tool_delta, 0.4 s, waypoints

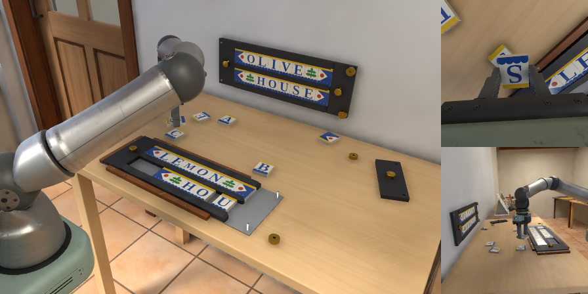R -140 577 1084, 0 100 1, 20 1 -98, 44. Base. Camera 1512, 0 53 85, 100 0 0

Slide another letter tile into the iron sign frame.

R537619499499500581490
